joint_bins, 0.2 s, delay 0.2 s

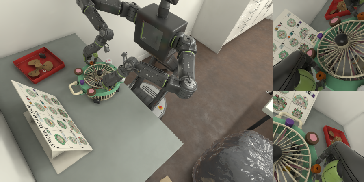R joints 109 41 -109 125 65 -91 113, 447 -174 134, -1 -1 -100, 87 -49 -1, 13, tips 12 26 124, 15 63 126, 6 44 72, -10 40 64, -21 39 58. L joints 87 38 -84 109 67 -65 39, 492 52 136, 0 -1 -100, -80 60 0, 10, tips 17 -30 124, 15 -67 125, 7 -43 70, -10 -40 62, -21 -39 56. Torso joints 360. Base. Camera 921 536 962, -50 -35 -79, -68 72 12

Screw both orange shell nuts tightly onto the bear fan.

126 152 129 125 138 178 40 0 130 134 128 128 122 128 128 128 130 128 128 130 128 128 130 128 105 127 122 115 75 201 21 127 126 127 128 130 127 128 128 131 128 128 131 128 128 130 128 128 128 128
